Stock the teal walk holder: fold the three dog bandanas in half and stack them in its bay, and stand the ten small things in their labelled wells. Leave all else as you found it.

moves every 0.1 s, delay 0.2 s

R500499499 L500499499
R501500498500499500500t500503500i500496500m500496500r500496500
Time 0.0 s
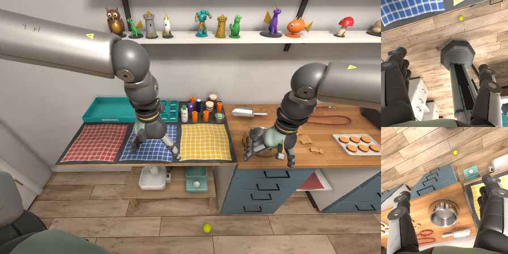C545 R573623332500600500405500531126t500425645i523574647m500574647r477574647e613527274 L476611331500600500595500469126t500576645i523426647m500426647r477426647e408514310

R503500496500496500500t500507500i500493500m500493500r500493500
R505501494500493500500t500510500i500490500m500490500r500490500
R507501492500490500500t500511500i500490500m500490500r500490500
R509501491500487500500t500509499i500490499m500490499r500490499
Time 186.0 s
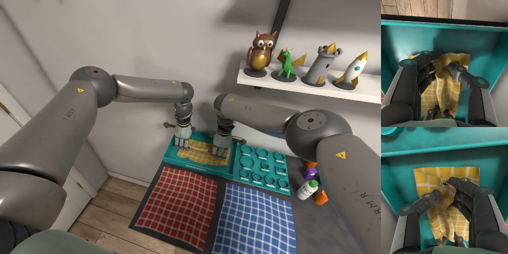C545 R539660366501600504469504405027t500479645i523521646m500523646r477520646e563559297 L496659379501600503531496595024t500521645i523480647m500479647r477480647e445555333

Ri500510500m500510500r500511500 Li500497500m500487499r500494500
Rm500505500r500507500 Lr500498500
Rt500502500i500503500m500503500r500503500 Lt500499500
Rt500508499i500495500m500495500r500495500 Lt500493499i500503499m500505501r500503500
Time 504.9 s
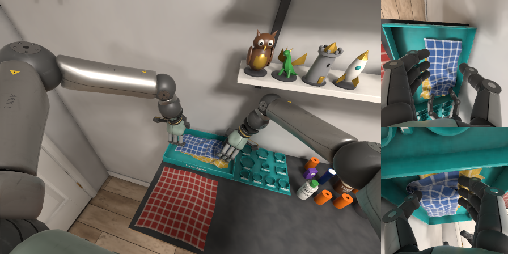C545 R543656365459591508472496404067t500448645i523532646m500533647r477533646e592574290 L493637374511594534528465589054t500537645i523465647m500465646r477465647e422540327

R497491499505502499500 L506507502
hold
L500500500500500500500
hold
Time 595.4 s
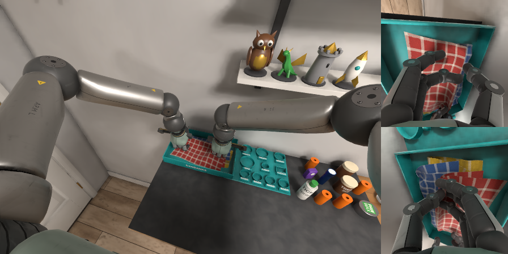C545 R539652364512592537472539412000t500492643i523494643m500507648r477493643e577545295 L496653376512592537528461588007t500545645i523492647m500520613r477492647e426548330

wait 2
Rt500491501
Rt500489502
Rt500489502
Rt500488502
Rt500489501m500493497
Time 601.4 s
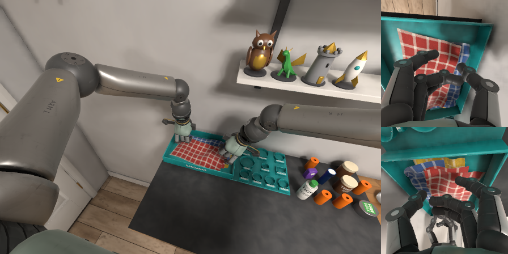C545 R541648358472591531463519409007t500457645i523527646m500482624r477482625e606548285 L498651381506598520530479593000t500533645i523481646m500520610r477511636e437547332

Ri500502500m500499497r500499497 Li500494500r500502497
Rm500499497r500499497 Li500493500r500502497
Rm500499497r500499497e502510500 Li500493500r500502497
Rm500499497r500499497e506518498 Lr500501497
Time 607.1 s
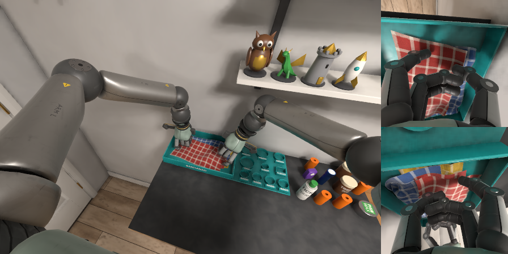C545 R540655359462592504472492404000t500492637i523533646m500480606r477479607e595569290 L498658381506598520530479593000t500522637i523468646m500520610r477520610e438550332

hold
hold
hold
hold
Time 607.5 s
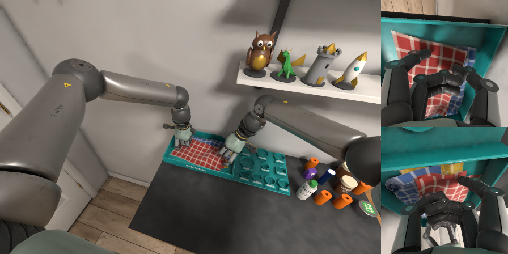C545 R540655359462592504472492404000t500492637i523533646m500480606r477479607e595569290 L498658381506598520530479593000t500522637i523468646m500520610r477520610e438550332

hold
R500500499
R500501498
R500502498
R501502499
R500502499
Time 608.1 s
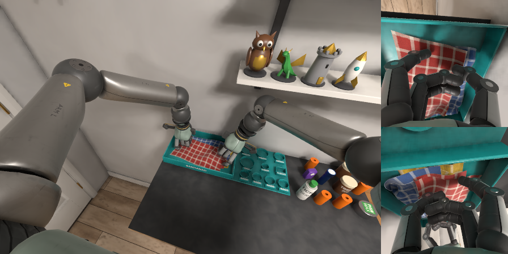C545 R540656359462592504472492404000t500492637i523533646m500480606r477479607e595570290 L498658381506598520530479593000t500522637i523468646m500520610r477520610e438550332

R500502498
R500502498
hold
R500501499
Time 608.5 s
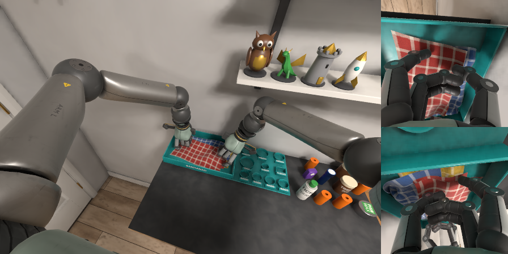C545 R540657359462592504472492404000t500492637i523533646m500480606r477479607e595570290 L498658381506598520530479593000t500522637i523468646m500520610r477520610e438550332

R501502499
R500502498
R500502498500499500500
R500502498
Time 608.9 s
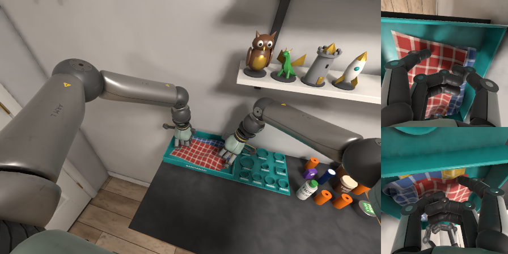C545 R540658359462592504472492404000t500492637i523533646m500480606r477479607e594571290 L498658381506598520530479593000t500522637i523468646m500520610r477520610e438550332

R500499498500500500500 L500499499
hold
hold
hold
hold
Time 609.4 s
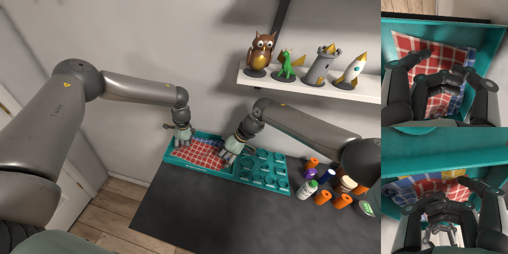C545 R540659359462592503473492404000t500492637i523533646m500480606r477479607e594571290 L498658381506598520530479593000t500522637i523468646m500520610r477520610e438550332

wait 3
R501500499
hold
R500499498
hold
Rt500495500
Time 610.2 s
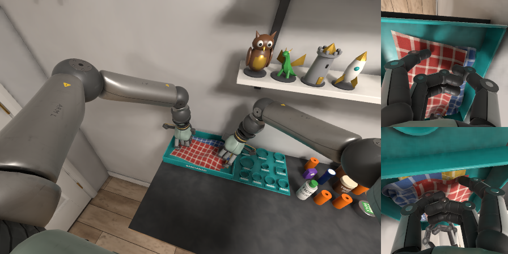C545 R540659359462592503473492404000t500492637i523533646m500480606r477479607e594571290 L498658381506598520530479593000t500522637i523468646m500520610r477520610e438550332

hold
hold
Rt500499499
Rt500500499
hold
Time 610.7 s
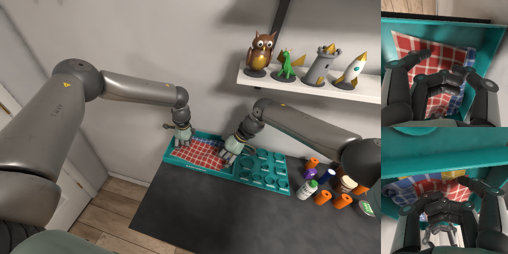C545 R540659359462592503473492404000t500488637i523533646m500479606r477479607e594571290 L498658381506598520530479593000t500522637i523468646m500520610r477520610e438550332

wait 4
L500500499
hold
hold
R500500499t500495501m500498495
hold
hold
Rm500500496
Ri500499501
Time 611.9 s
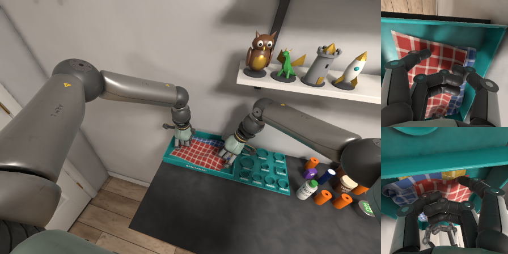C545 R540659359462592503473492404000t500486636i523533646m500478603r477479607e594571290 L497658381506598520530479593000t500522637i523468646m500520610r477520610e438550332

Rm500500497
Rm500500498
R500500498i500499500
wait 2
Ri500500499m500500499
Rm500502505r500502504
Rm500503507r500504507
Ri500501500
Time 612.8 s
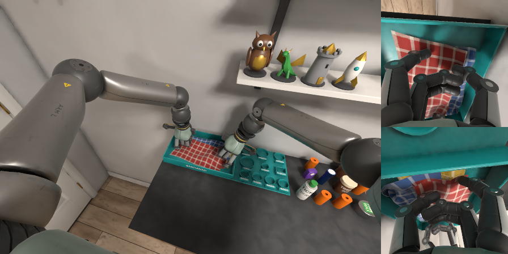C545 R540659359462592503473492404000t500484637i523532647m500478598r477479607e594571290 L498658381506598520530479593000t500522637i523468646m500520610r477520610e438550332

Ri500501501m500504507r500505507
Rm500504506r500504505
Rm500504507r500503505
Ri500500502
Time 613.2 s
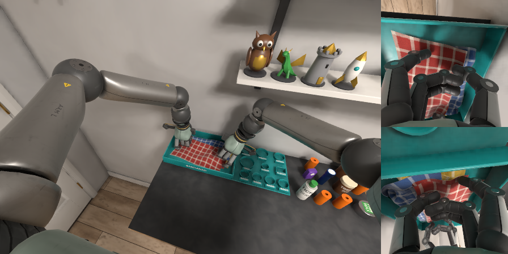C545 R540659359462592503473492404000t500484637i523533646m500480604r477482613e594571290 L498658381506598520530479593000t500522637i523468646m500520610r477520610e438550332

Rm500502504r500501503
Ri500500501m500501504r500501503
Rr500501503
Ri500500499m500500503r500501503 L500500499
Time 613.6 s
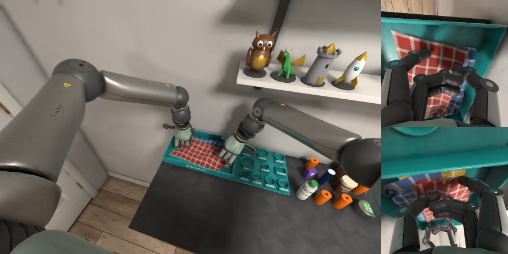C545 R540658359462592503473492404000t500484637i523533647m500484611r477486618e594571290 L498658381506598520530479593000t500522637i523468646m500520610r477520610e438550332

Rt500499501i500502499m500500503r500501503
Rt500495504i500503498m500501503r500501503
Rt500495505m500499502r500501503
Rt500495504m500501503r500501503
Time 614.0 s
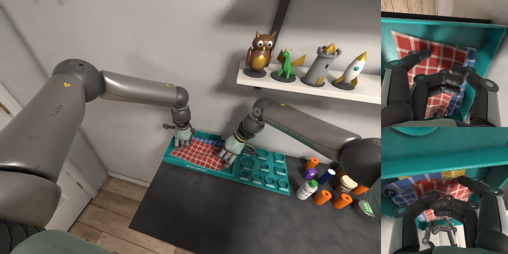C545 R540659359462592503473492404000t500482639i523533647m500485615r477487622e594571290 L497658381506598520530479593000t500522637i523468646m500520610r477520610e438550332

Rt500496503i500500501m500501503r500501503
Ri500498501m500501503r500501503
Rm500501503r500501503
Ri500497501m500501503r500501503
